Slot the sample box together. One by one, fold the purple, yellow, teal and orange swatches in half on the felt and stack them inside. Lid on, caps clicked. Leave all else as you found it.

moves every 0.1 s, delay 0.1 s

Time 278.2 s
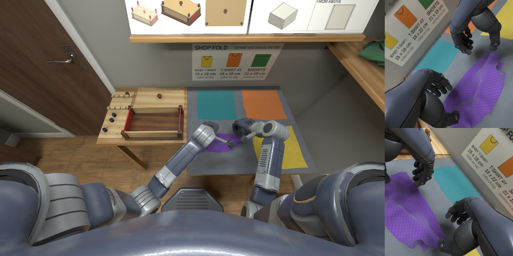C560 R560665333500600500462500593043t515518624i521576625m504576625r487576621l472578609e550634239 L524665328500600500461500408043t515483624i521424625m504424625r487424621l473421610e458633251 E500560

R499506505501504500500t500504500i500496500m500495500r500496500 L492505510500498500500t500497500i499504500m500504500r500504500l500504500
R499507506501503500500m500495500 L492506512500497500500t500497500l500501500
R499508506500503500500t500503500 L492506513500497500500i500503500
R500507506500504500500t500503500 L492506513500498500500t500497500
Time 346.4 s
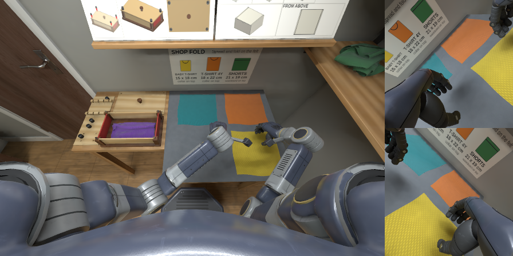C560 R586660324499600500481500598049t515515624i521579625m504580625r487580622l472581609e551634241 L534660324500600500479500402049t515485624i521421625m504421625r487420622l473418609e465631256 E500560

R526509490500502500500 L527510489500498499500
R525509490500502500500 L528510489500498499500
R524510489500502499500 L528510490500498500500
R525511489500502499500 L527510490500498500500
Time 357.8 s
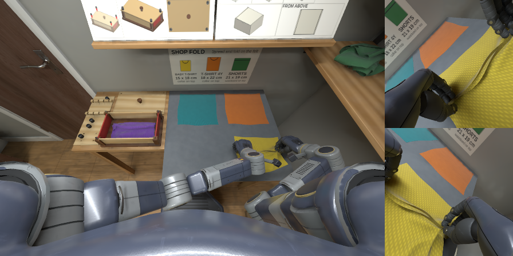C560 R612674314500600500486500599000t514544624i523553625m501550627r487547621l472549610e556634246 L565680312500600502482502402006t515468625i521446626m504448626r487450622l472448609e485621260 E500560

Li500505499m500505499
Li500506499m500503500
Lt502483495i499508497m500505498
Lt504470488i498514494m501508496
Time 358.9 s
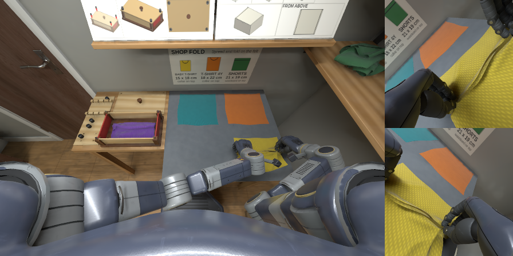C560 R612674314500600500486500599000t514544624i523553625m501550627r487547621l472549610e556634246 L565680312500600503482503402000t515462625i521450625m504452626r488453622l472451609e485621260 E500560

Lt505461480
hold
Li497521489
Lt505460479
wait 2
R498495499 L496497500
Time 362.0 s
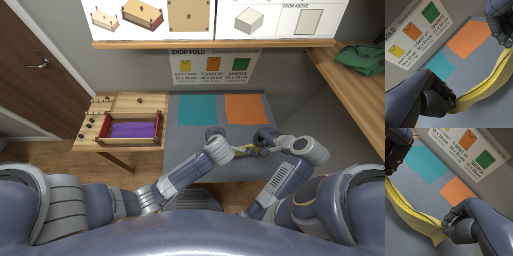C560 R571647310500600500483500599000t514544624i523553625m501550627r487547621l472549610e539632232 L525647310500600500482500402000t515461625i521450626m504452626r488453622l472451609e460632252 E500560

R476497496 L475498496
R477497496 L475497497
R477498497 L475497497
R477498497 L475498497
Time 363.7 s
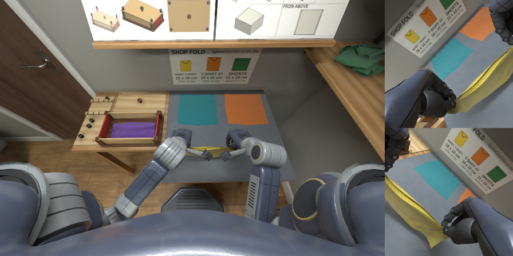C560 R541645307500600500483500599000t514544624i523553625m501550627r487547621l472549610e534625213 L493644307500600500482500402000t515461625i521450626m504452626r488453622l472451609e438633237 E500560

hold
R501500499 L501500499
hold
hold
hold
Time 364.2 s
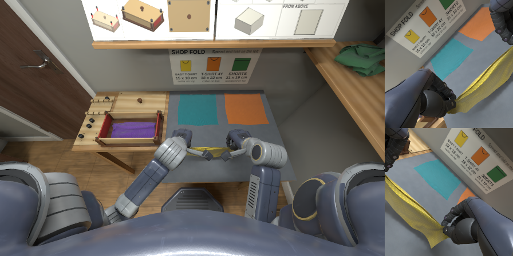C560 R542645307500600500483500599000t514544624i523553625m501550627r487547621l472549610e534625213 L493644307499600500482500402000t515461625i521450626m504452626r488453622l472451609e438633237 E500560

R500503499 L500503499
R500508498 L500508499
R500513498e504497492 L499513498
R500516498e508498490 L499516498
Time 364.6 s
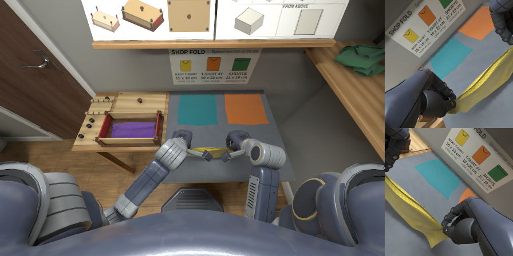C560 R542647306500600500483500599000t514544624i523553625m501550627r487547621l472549610e533624212 L493647307499600500482500402000t515461625i521450626m504452626r488453622l472451609e437633236 E500560

R500516500e505498493 L500516499
R500515502e500498497 L500516501
R500514505 L500514506
R500513508 L500513509
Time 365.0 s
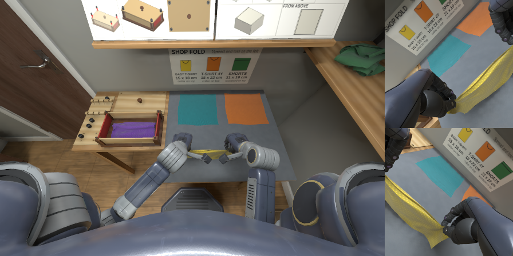C560 R541654307500600500483500599000t514544624i523553625m501550627r487547621l472549610e535623209 L493654308499600500482500402000t515461625i521450626m504452626r488453622l472451609e434632234 E500560

R501512511 L500512511
R501512513 L500512512
R500512513 L500511513
R500511513 L500511513
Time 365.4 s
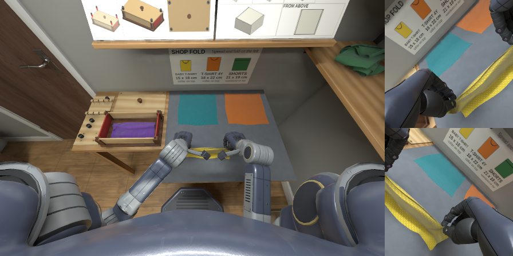C560 R542660312500600500483500599000t514544624i523553625m501550627r487547621l472549610e537625212 L493659313499600500482500402000t515461625i521450626m504452626r488453622l472451609e435632234 E500560

R500511512 L500511513
R500511512 L500511512
R500511513 L500511512
R500511512 L500511512
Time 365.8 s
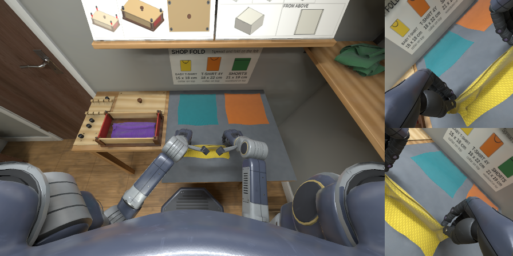C560 R542665318500600500483500599000t514544624i523553625m501550627r487547621l472549610e539628217 L493664319499600500482500402000t515461625i521450626m504452626r488453622l472451609e438633236 E500560

R500511512 L500511513
R500511513 L500511513
R500511512 L499511512
R500511512 L500511512
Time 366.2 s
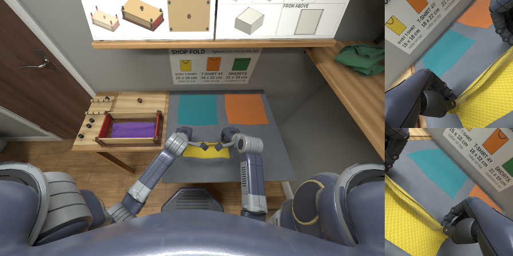C560 R542670324500600500483500599000t514544624i523553625m501550627r487547621l472549610e542630222 L493670325499600500482500402000t515461625i521450626m504452626r488453622l472451609e441633238 E500560

R500511512 L500511512
R500511512 L500511512
R499510513 L500511513
R499510512 L500511512
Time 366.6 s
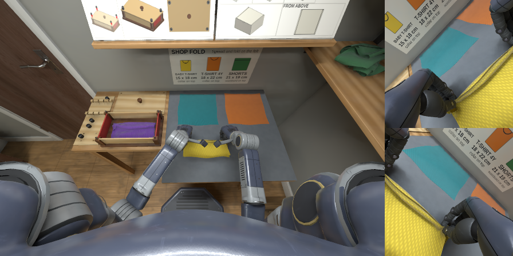C560 R542675330500600500483500599000t514544624i523553625m501550627r487547621l472549610e545632227 L493675330499600500482500402000t515461625i521450626m504452626r488453622l472451609e444634240 E500560

R500509510 L500508510
R500506507 L499505506
L499503503
R500500500
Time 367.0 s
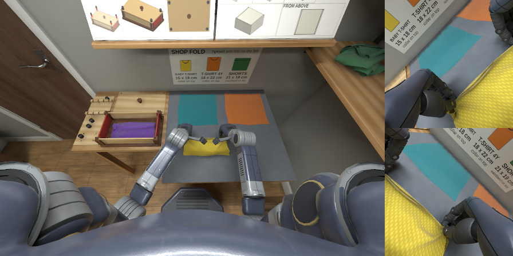C560 R542679334500600500483500599000t514544624i523553625m501550627r487547621l472549610e547633231 L493678334499600500482500402000t515461625i521450626m504452626r488453622l472451609e447634242 E500560

hold
L500499499
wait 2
R500501499 L500501499
R500503499 L500502499
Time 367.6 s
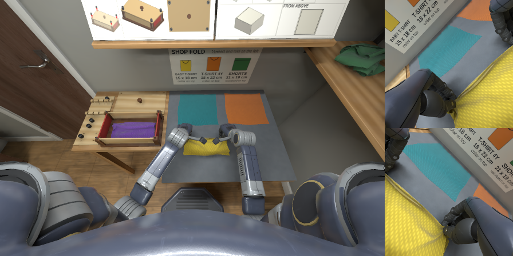C560 R542679334500600500483500599000t514544624i523553625m501550627r487547621l472549610e548633231 L493679335499600500482500402000t515461625i521450626m504452626r488453622l472451609e447634243 E500560

R500503499 L500503499
R500503499 Lt505462480i497522489m501511493
Rt504523489i497488495m503492495r500503501l500503500 L499501500t504472487i498515493m501506495r500497500l500498500
R500502497t502506497i498496498m503499497r500507501l500506500 Lt501488496i499504498m500499498r500494500l500495500
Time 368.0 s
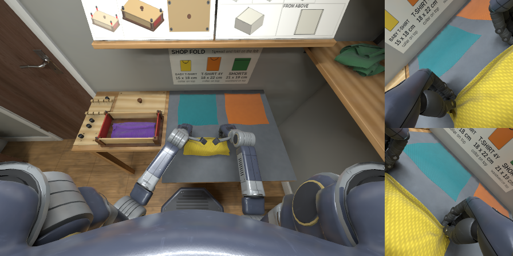C560 R542680334500600501483499599000t514544624i523553625m501550627r487547621l472549610e548633231 L493679335499600500482500402000t515461625i522450626m505451626r488453622l472451609e447634243 E500560

R500502497t501492500i499505500m501507499r500510500l499511500 Lt500503499i499492499m499489500r500489500l500489500
R500502497t501494501i498502500m502505499r500507500l500505499 L500500500t499501500i498495500m499494500r500494500l500495500
R500501497t501487501i498507500m501510499r500508500l500508500 L500500500t500509500i498490499m499488499r500492499l501493500
Rt501487502r500506500l501506500 Lt500506500i499494500m500496499r500496500l500495500
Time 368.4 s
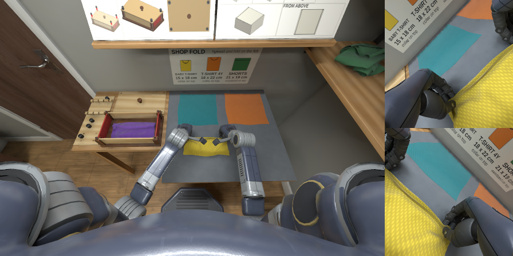C560 R542680334500600501483499599000t515541623i522557625m504556625r487556622l472557609e547633231 L493680335499600500482500402003t515462624i521444625m504443626r488444622l472443609e447634243 E500560

R499500496t501484501i500507500m500507500r500507500l501508500 L500499500t500508500i500493500m500494500r500492500l500493500
R499500496t500486501r500505500l500506500 Li501497500l500494500
R500501496t500487500i500504500m500503500r500505500l500505500 L500500500t500505500i501496500m500495500r500494500l500494500
R500501497t500488500i500505500m500505500r500506500l500506500 L500500500t500504500i500496500m500496500r500496500l500495500
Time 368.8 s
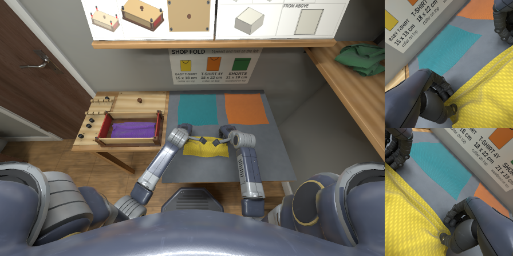C560 R542680333500600501483499599022t515527624i521564625m504564625r487564622l472566609e547633230 L493680335499600500482500402018t515470624i521437625m504437626r488436622l473435609e447634243 E500560

R500501497t500490500 L500499500t500505500i500495500m500495500r500495500l500495500
L500499500i500497500r500497500
R500500498t500496501
Rt500498501
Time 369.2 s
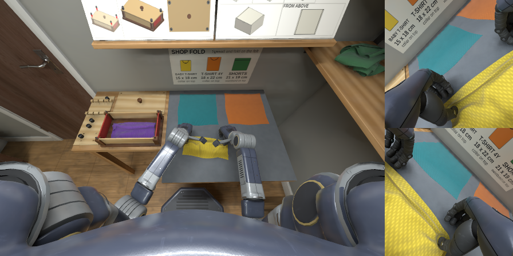C560 R542680332500600500483500599034t515519624i521568625m504568625r487569622l473571609e546632229 L493680336499600500482500402027t515474624i521432625m504432625r488431622l473430609e447634243 E500560

R499497498t500500501 L500497499
R499494498t500501501 L500493499
R499491500t500504500 L501490499
R499488501500499500500t500506500 L501488499500501500500
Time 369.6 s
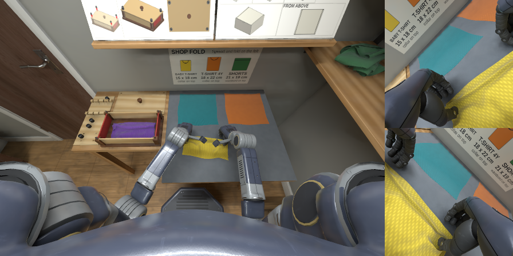C560 R542678332500600500483500599034t515519625i521568625m504569625r487569622l473571609e546632229 L493678336499600500482500402028t514475624i521432625m504431625r488431622l473429609e447634243 E500560

R497487502500496500500 L504488498501504500500
R495488503500494500500 L505490497500506500500
R496491502500495500500 L505492496500506500500
R497494501500496500500 L504494498500504500500
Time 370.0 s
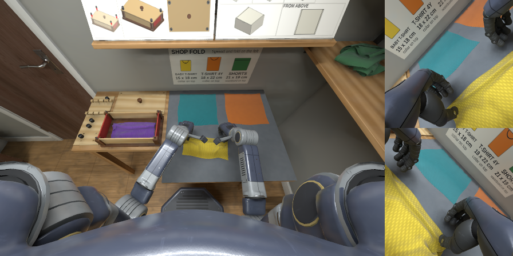C560 R540674333500600500477500597029t515525625i521568625m504569625r487569622l473571609e548633231 L495673335499600500476500403028t514475624i521432625m504431625r488431622l473429609e448634243 E500560

L502497498
R499499500
hold
hold
R500500498t500495500i500505500m500505500r500505500l500505500 L500500498500501499500t501505500i500495500m500495500r500495500l500495500
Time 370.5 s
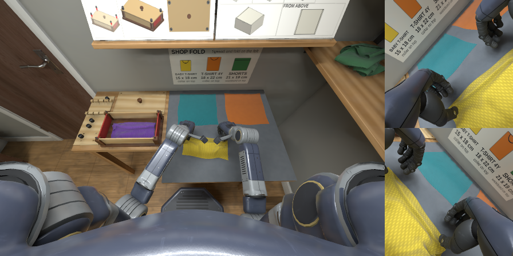C560 R540673333500600500475500597029t515525625i521568625m504569625r487569622l473571609e548633232 L496672335499600500474500404028t514475624i521432625m504431625r488431622l473429609e448634244 E500560

R500501496t500492500i500508500m500508500r500508500l500508500 L500501497t501508500i500491500m500492500r500491500l500491500
R499502494 L499503496501501500500i500492500
R499503492500501500500l500504500 L499504494501502500500t500505500
R499503492i500502500 L499504493501503499500
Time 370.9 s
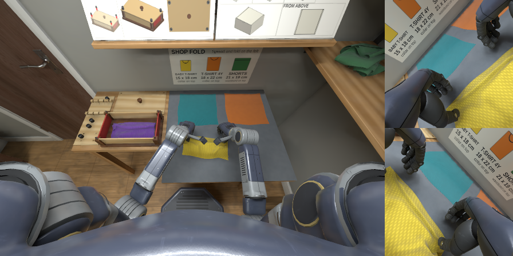C560 R539673332500600500475500597042t515518625i521575625m504575625r487576622l472578609e548633231 L496673334500600501472501404042t515481624i521424625m504425626r487424622l473422609e447634243 E500560

R499503492500501500500 L500503494
R499503492 L499504494501502500500
R499503492500501500500 L499504495501502500500
R499503492 L499504495500502500500
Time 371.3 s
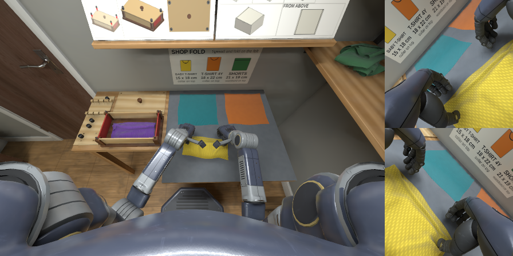C560 R539675329500600500476500597045t515517625i521577625m504576625r487577622l472579609e546632227 L496675331501600502469502405045t515483624i521423625m504423626r487422622l473421609e445634240 E500560

R499504493500501499500 L500505495500502500500
R499505494 L500506497
R499506496 L500506498
R500507498 L500505499
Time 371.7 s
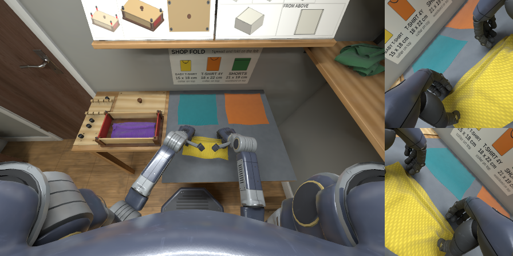C560 R539677326501600500478500597045t515517625i521577625m504576625r487577622l472579609e544631224 L496677330501600502466502406045t515483624i521423625m504423626r487422622l473421609e443634239 E500560

R500507499 L500505499
R500505499 L500505499
R500504499 L500504499
hold
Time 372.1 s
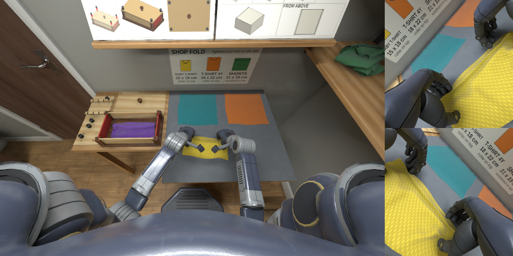C560 R539680326501600500478500597045t515517625i521577625m504576625r487577622l472579609e544631224 L496680330501600502467502406045t515483624i521423625m504423626r487422622l473421609e443634239 E500560

hold
hold
Rt500505500i500495500m500495500r500495500l500495500 Lt500495500i500505500m500505500r500505500l500505500
hold
Rm500495500r500495500l500495500 Lm500505500r500505500l500505500
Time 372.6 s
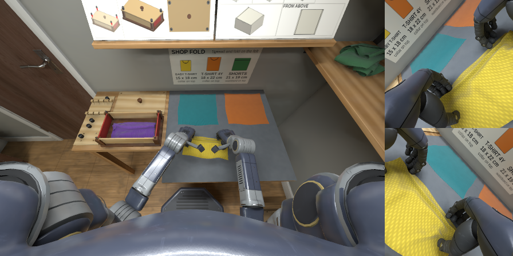C560 R539680326501600500478500597044t515517624i521576625m504576625r487576622l472578609e544631224 L496680330501600502467502406044t515483624i521424625m504424626r487423622l473421609e443634239 E500560

Rt500505500i500495500m500495500r500495500l500495500 Li500504500m500506500r500505500l500505500
Rt500505500i500495500m500495500r500495500l500495500 Lt500495500i500504500m500506500r500505500l500505500
Rt500506500i500495500m500495500r500495500l500495500 Lt501500500i500505500m500506500r500505500l500505500
Rt500507500i500495500m500495500r500495500l500495500 Li500505500m500506500r500505500l500505500
